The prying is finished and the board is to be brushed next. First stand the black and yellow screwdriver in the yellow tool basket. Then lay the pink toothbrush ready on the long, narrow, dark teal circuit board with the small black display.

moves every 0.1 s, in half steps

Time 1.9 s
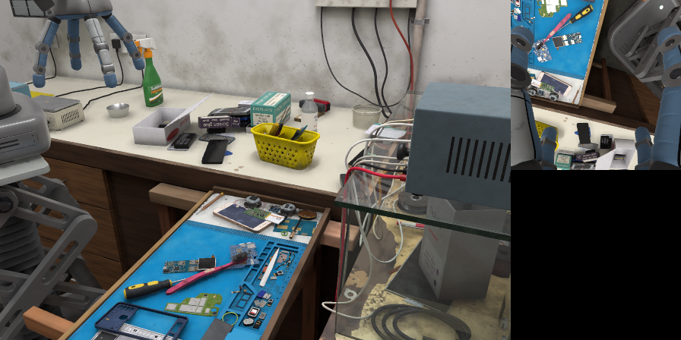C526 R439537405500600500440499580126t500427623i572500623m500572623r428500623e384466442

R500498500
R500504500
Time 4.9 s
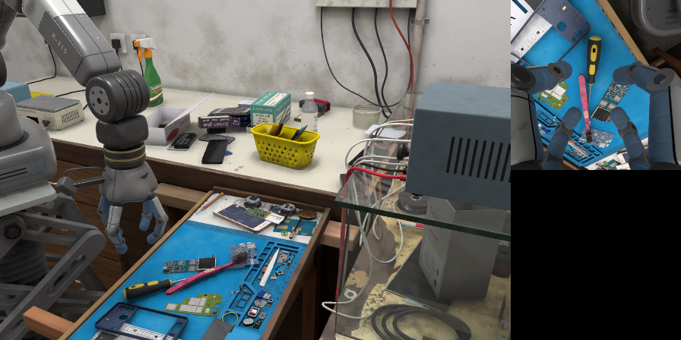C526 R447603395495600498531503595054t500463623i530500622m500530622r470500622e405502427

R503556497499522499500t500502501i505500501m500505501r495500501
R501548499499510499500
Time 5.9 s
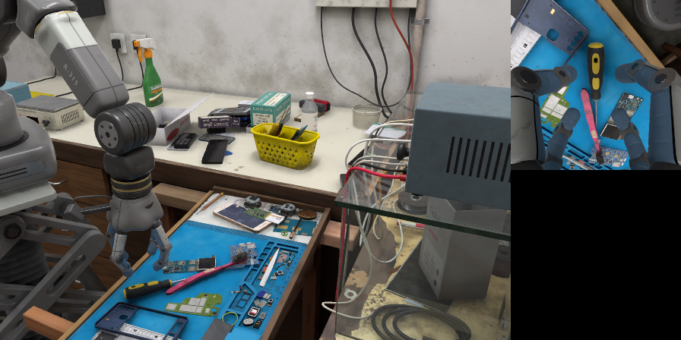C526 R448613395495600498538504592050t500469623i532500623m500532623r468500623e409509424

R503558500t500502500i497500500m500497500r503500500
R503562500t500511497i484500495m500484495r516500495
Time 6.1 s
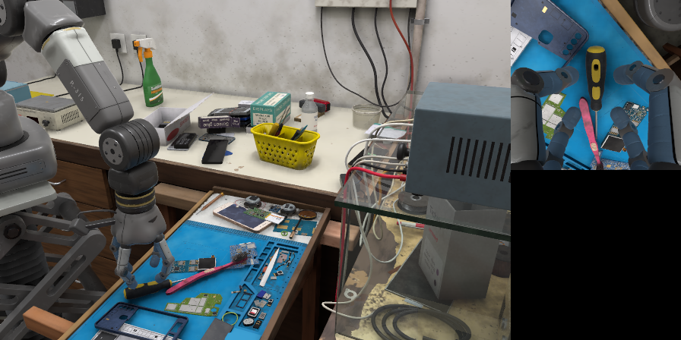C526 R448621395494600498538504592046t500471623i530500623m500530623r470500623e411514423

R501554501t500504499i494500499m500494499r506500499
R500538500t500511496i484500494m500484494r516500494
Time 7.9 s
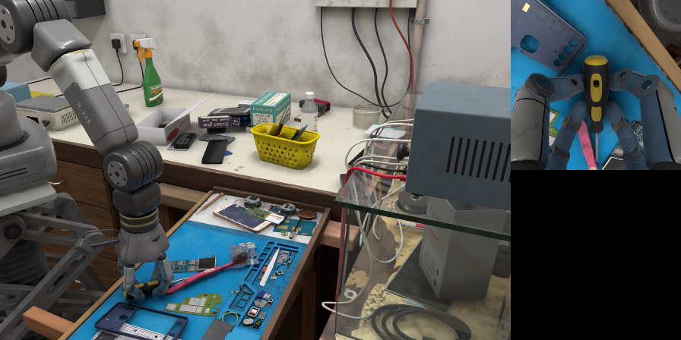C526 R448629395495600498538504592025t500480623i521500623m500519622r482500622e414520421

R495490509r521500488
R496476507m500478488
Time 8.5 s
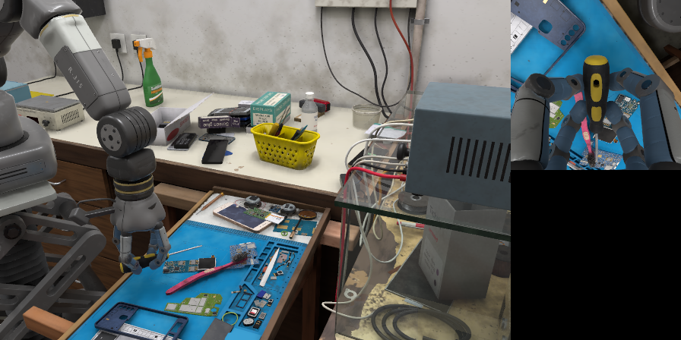C526 R449614398499600494530506595025t500480623i521500623m500519622r482500622e410509425

R522398554475446480500
R527396569468436479500
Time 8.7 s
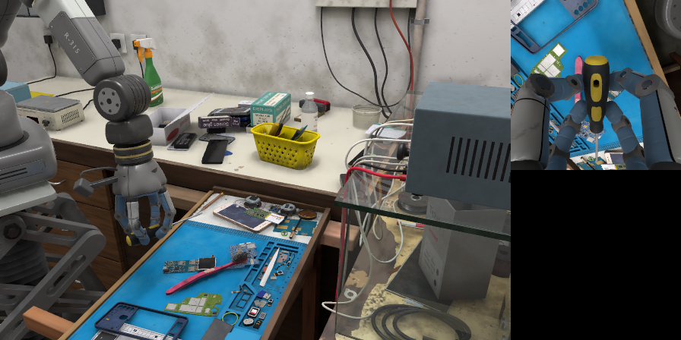C526 R452602404509598484509516598025t500480623i521500623m500519622r482500622e406499433

R531402579463436481500
R535410587462438482500
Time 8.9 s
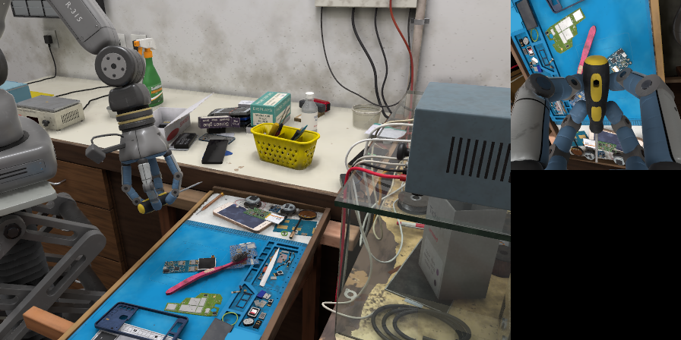C526 R456592413521594474487529595025t500480623i521500623m500519622r482500622e400490441

R536416591462440485500
R541428595460442488500
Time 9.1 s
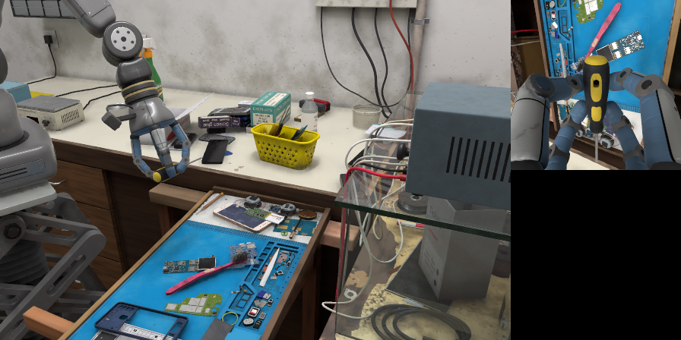C526 R459585420530590468473540588025t500480623i521500623m500519622r482500622e395485449

R546440602461444490500
R549450608461446490500
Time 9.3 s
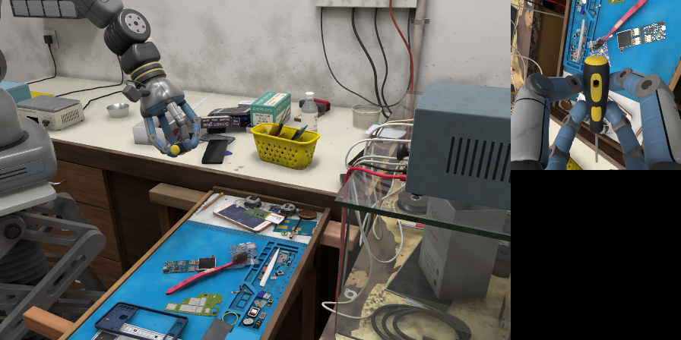C526 R464579431541583463458553573025t500480623i521500623m500519622r482500622e392483456

R550454609461446490500
R549462610461446492500
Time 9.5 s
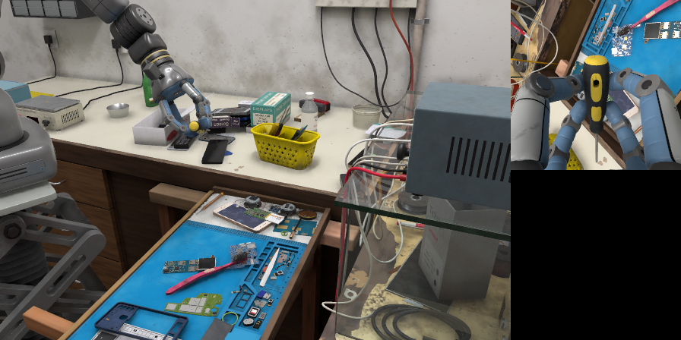C526 R471573446554574460445567550025t500480623i521500623m500519622r482500622e392482461

R549466610461446492500
R550470612461444490500
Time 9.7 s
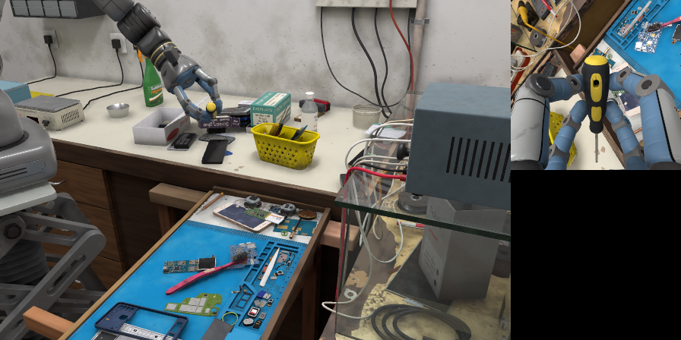C526 R477569458564567462439574527025t500480623i521500623m500519622r482500622e393483466

R552474613460444488500
R552478613458444487500m501478488
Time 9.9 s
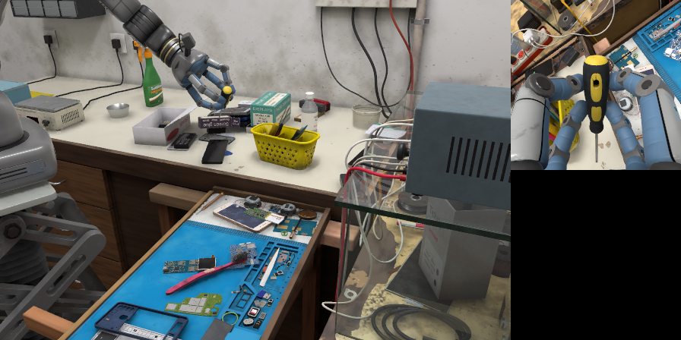C526 R483567471574558467439579502025t500480623i521500623m500519622r482500622e394485470

R550480612457442486500m501478488
R550482612454442483500m501478488
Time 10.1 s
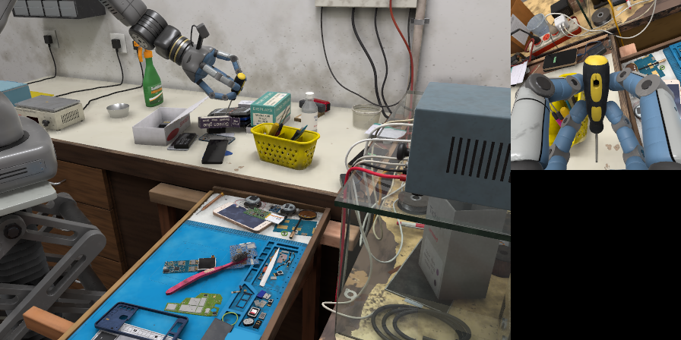C526 R487565480581551473443580482025t500480623i521500623m500519622r482500622e397488475

R549484610452446479500i475500486m501478488
R547486601455454479500m501478488
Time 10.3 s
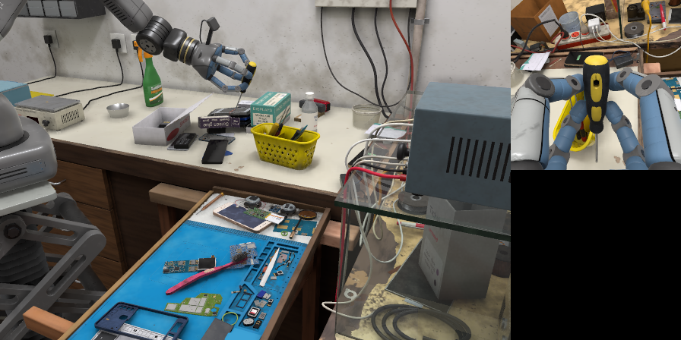C526 R493564493589541482455579457025t500480623i521500623m500519622r482500622e400491480

R542488588461462481500m502478488
R532490569477476487500m502478488
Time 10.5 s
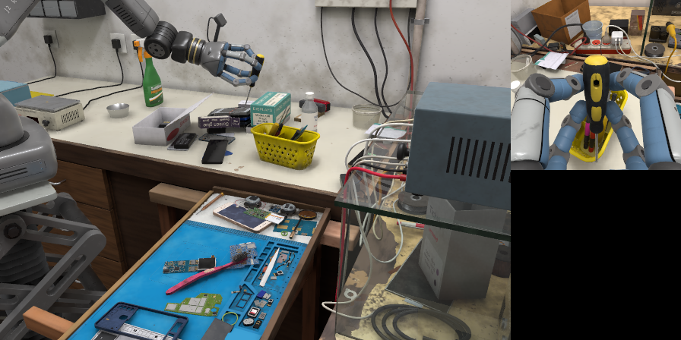C526 R498562505595531491470572438025t500480623i521500623m500519622r482500622e402495483

R524492548490488494500m502478488
R513494525m502478488
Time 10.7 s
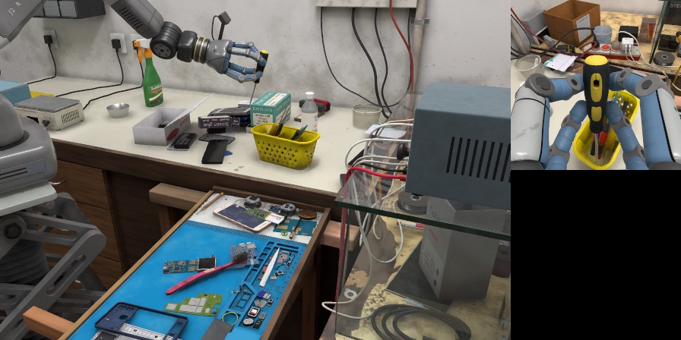C526 R501562510595530493473571435025t500480623i521500623m500519622r482500622e404498486

R504496504499500499500m502478488
Rm502478488
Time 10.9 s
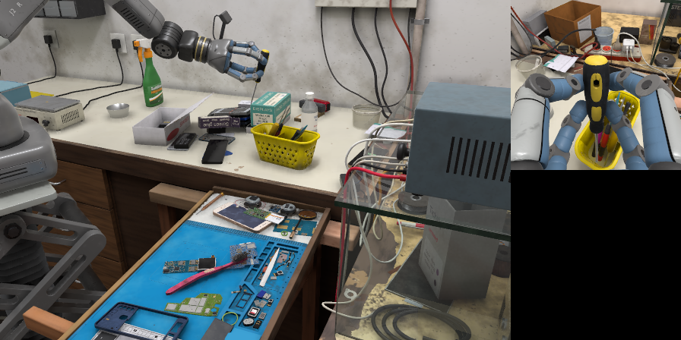C526 R501562511595529493474571435025t500480623i521500623m500519622r482500622e404499486

R500498497m502478488
R503500497m502478488
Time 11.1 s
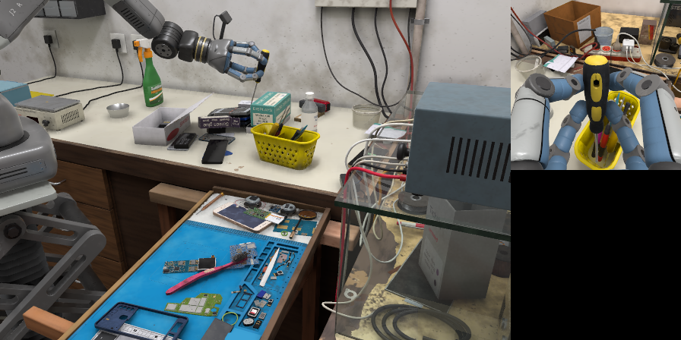C526 R501562511595529493474571435025t500480623i521500623m500519622r482500622e404499486

R522508493m502478488
R542522489m502478488
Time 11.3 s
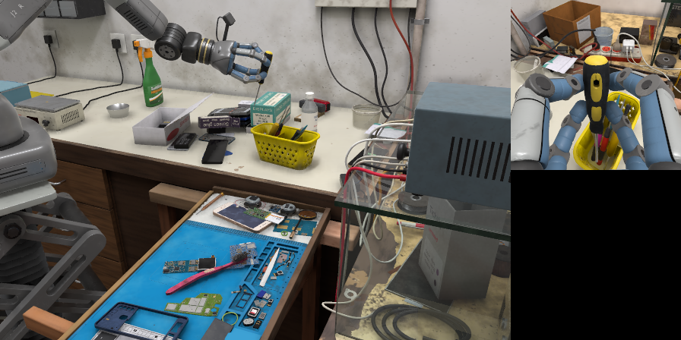C526 R504563510595529493473571435025t500480623i521500623m500519622r482500622e405500486

R553542488m502478488
R548558492m502478488
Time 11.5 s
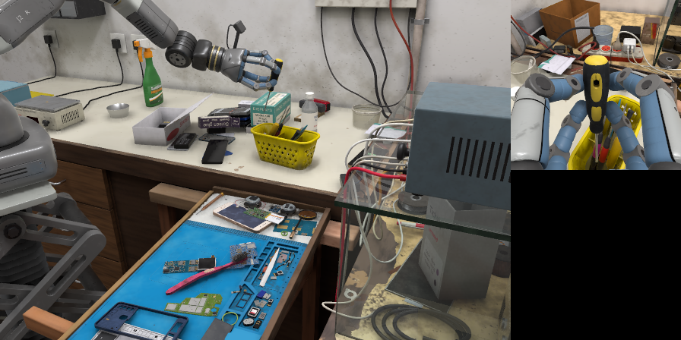C526 R510569509595529493473571435025t500480623i521500623m500519622r482500622e410505487

R522572496m502478488
R496578502m502478488
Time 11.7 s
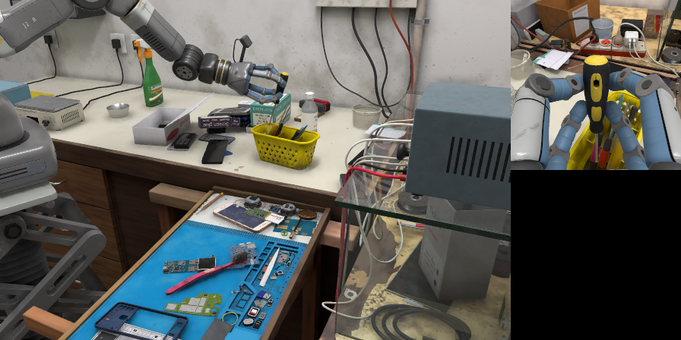C526 R512575509595529493473571435025t500480623i521500623m500519622r482500622e414512488

R480578504m502478488
R476574506m502478488
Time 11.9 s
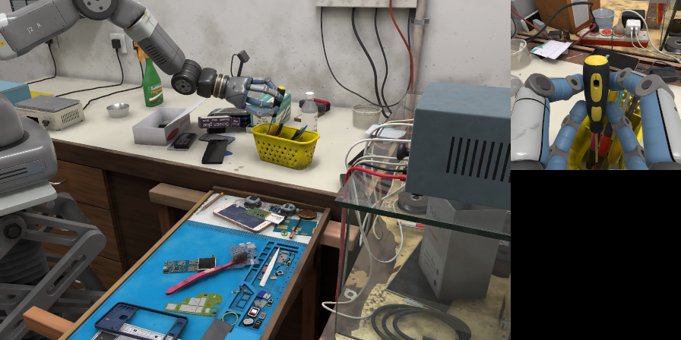C526 R509586510595529493473571435025t500480623i521500623m500519622r482500622e415517490

R479558505501498501500m502478488
R485540502m502478488
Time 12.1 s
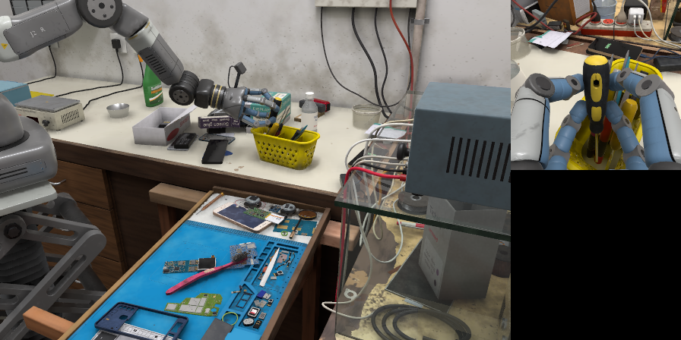C526 R508592510595530494474571435025t500480623i521500623m500519622r482500622e416521491

R491518498500500500500m502478488
R497504497m503478488
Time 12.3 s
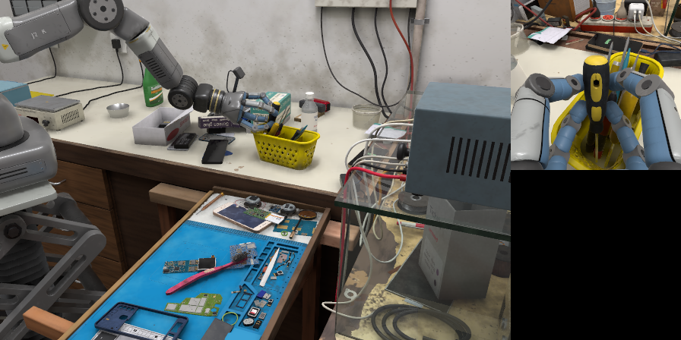C526 R507593510595530493473571435025t500480623i521500623m500519622r482500622e417522492

Rm503478488
Rm503478488
Rm503478488
Rm503478488
Rm503478488
R500494497m503478488
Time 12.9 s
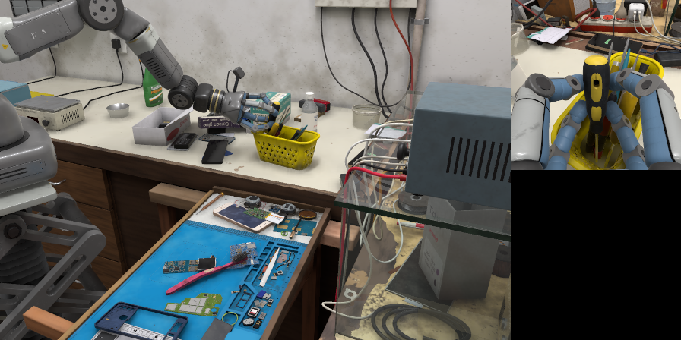C526 R507593510595530493473571435025t500480623i521500623m500519622r482500622e417522492

Rm503478488
Rm503478488
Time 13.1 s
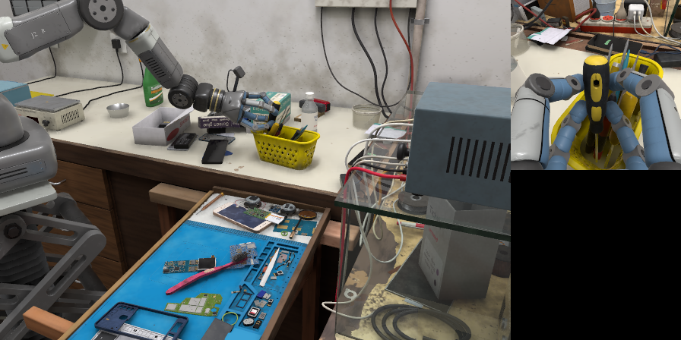C526 R507593510595530493473571435025t500480623i521500623m500519622r482500622e417522492

R499498499m503478488
Rm503478488
Rt500509496i486500494m502488495r511500495
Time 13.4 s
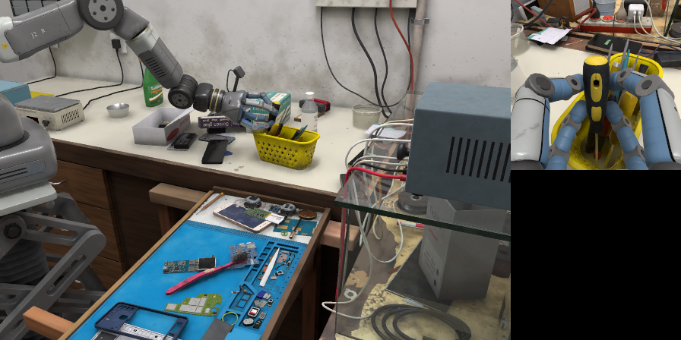C526 R507593510595530493473571435025t500480623i521500623m500519622r482500622e416522492

R500496497t500501500i499500500m500499500r501500500
R500494497t500498500i502500500m500502500r498500500
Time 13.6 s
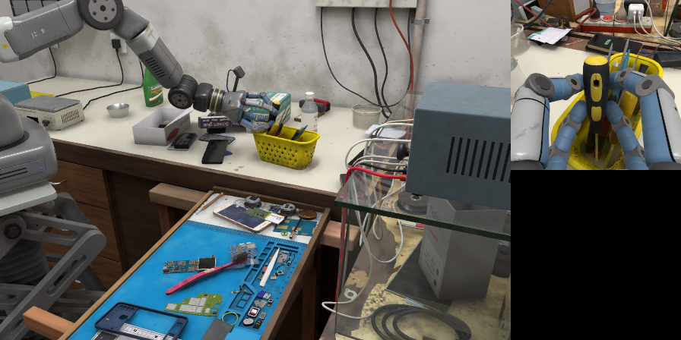C526 R507593510595530493473571435026t500480623i521500623m500519622r482500622e416522492

R500490497t500496500i504500500m500504500r496500500
R501488499t500493499i506500499m500507499r492500499
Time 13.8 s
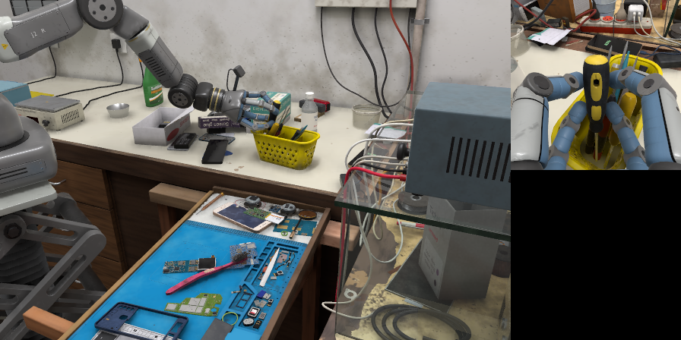C526 R507592510595530493473571435030t500478623i523500624m500521623r480500623e416521491

R503486497t500493499i506500499m500508500r491500500
R503488497t500495500m500506501
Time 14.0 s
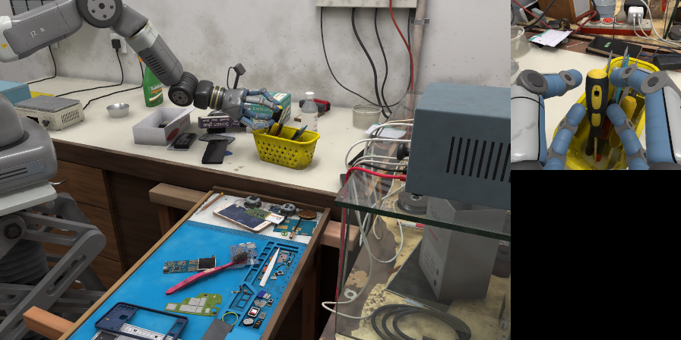C526 R507591510595530493473571435037t500474623i526500623m500524622r477500622e416521491

Rt500498500i502500500m500503501r497500501
Rt500500501
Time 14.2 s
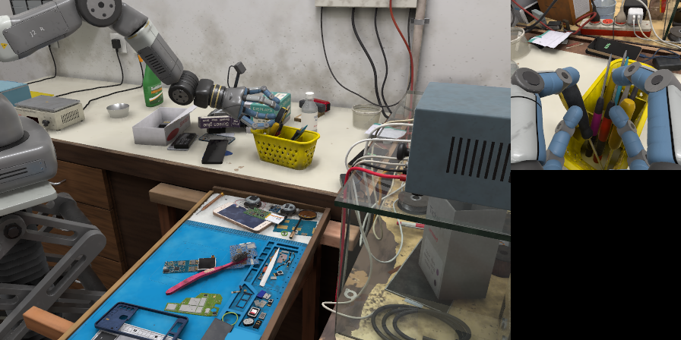C526 R508590510595530493473571435044t500471623i529500623m500528623r472500623e416520491

hold
hold
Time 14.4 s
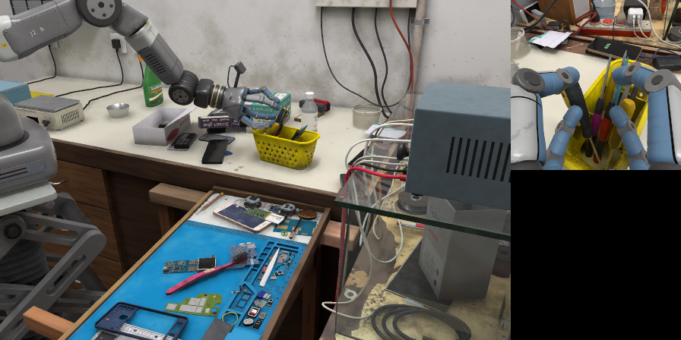C526 R508590510595530493473571435044t500471623i529500623m500529623r472500623e416520491

R487472499i499500500
R474448496501502501500
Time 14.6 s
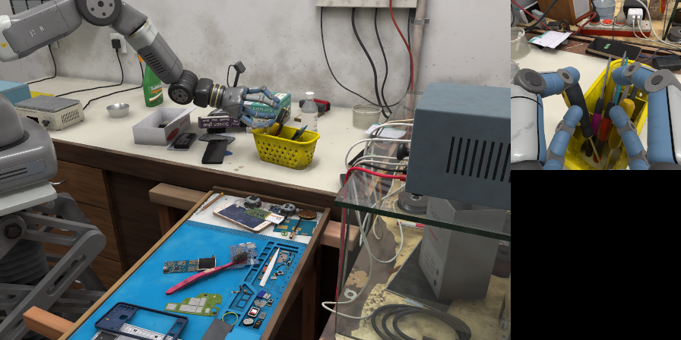C526 R507588510595530493473571435044t500471623i529500623m500529623r472500623e415518491

R460436475512514505500
R453436450522528511500
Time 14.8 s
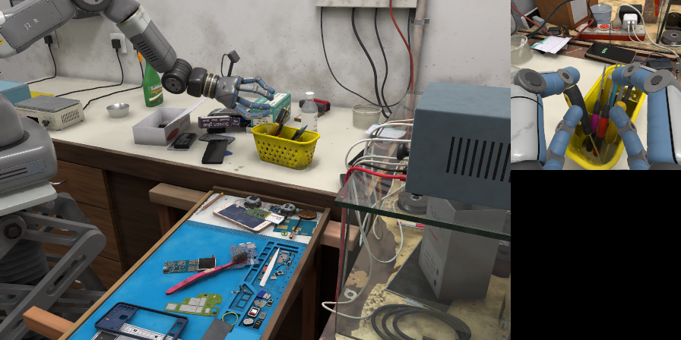C526 R503582508595531491470573439044t500471624i528500623m500529623r472500623e412511490

R456454420535546518500
R460476397542560522500
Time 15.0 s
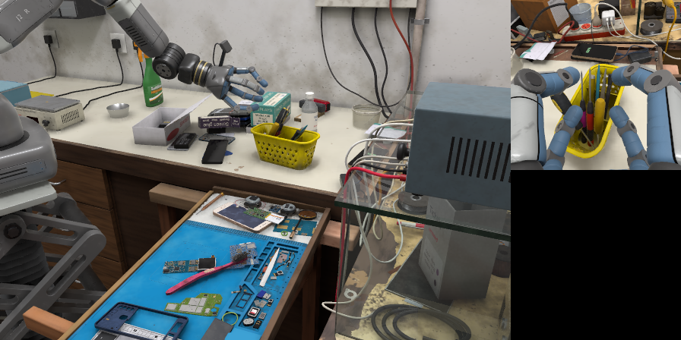C526 R498577500590539480457577453044t500471624i528500623m500529623r472500623e408503487

R465492386542568519500
R468500380541568515500
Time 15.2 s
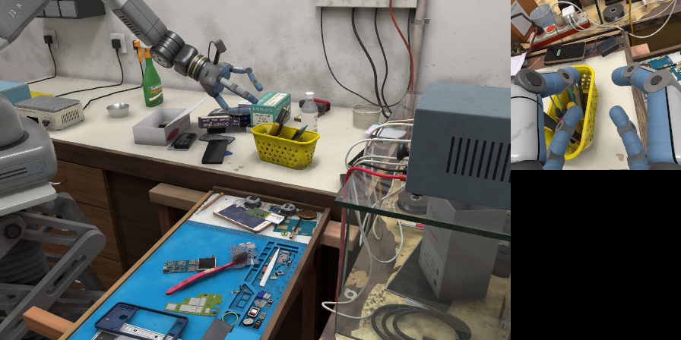C526 R495576491583547470446579472044t500471624i528500623m500529623r472500623e406499483

R467504377537566509500
R467504377534564507500
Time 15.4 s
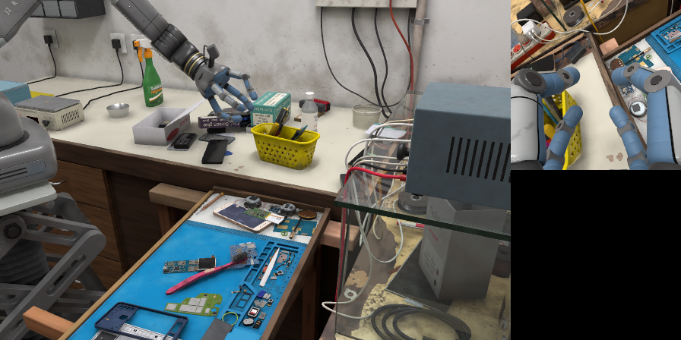C526 R490576475569557455438578504044t500471624i528500623m500529623r472500623e406496479

R469504379534560504500
R469504379536556502500
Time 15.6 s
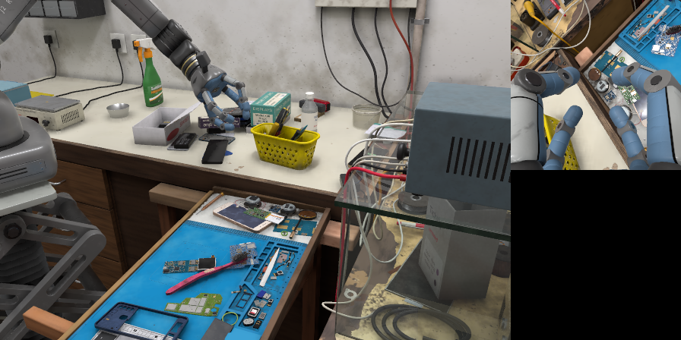C526 R486577462557564449440575528044t500471624i528500623m500529623r472500623e406494474

R469504376537552501500
R467508377538548499500
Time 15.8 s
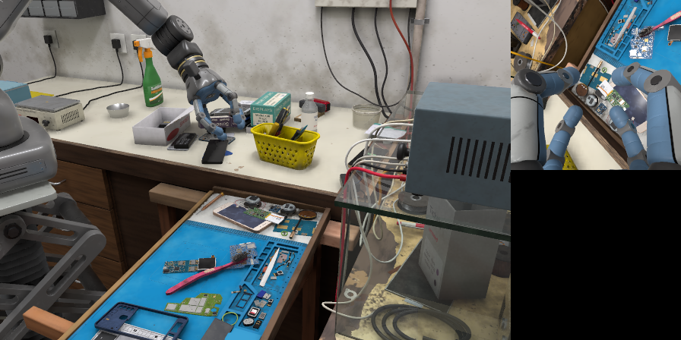C526 R483578448547571448448570549044t500471624i528500623m500529623r472500623e405492467

R467512377541548502500
R469518379546548503500
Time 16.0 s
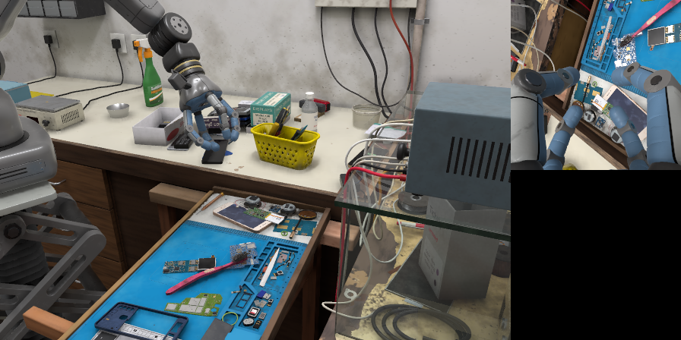C526 R480579439540577451455564563044t500471624i528500623m500529623r472500623e405491460

R469530381548550506500
R469542387551552508500
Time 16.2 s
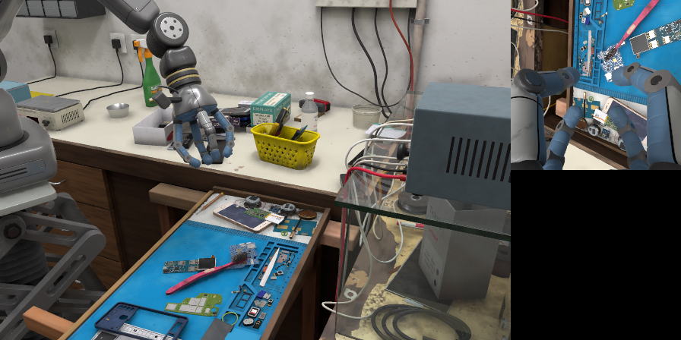C526 R476583423528588461471546584044t500471624i528500623m500529623r472500623e405492452

R473558395554556511500
R476572409555556514500
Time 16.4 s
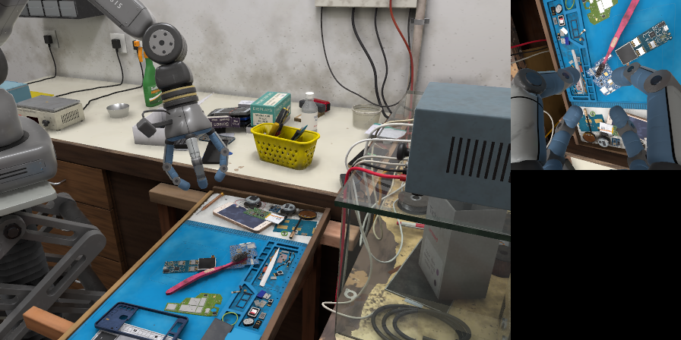C526 R473587414520593471484533593044t500471624i528500623m500529623r472500623e408497443

R483582434548552516500
R489582458539544516500
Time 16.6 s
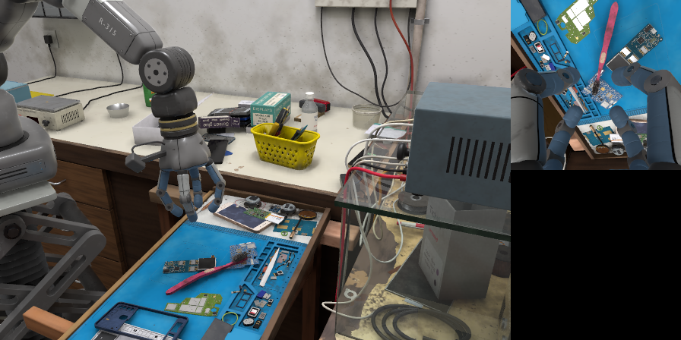C526 R471598404508599490508509599044t500471624i528500623m500529623r472500623e413506434

R493570478523530513500
R498552490510516506500
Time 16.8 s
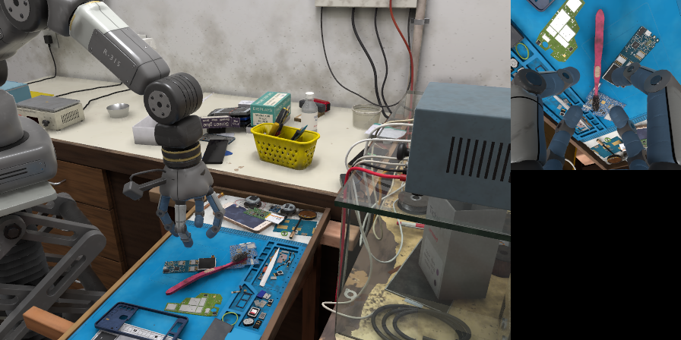C526 R470607401502600500519500598044t500471624i528500623m500529623r472500623e416515429

R499528499
hold
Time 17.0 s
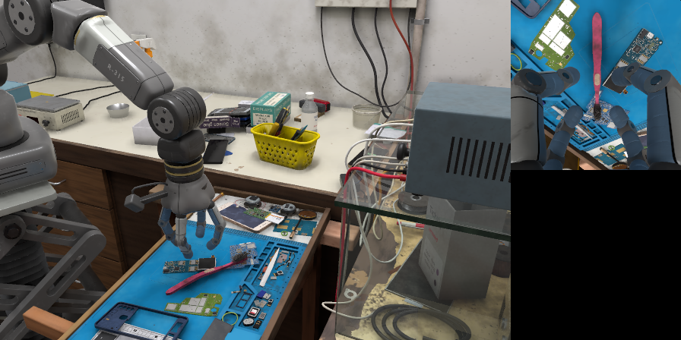C526 R470610401501600501522499598044t500471624i528500623m500529623r472500623e417518428

hold
hold
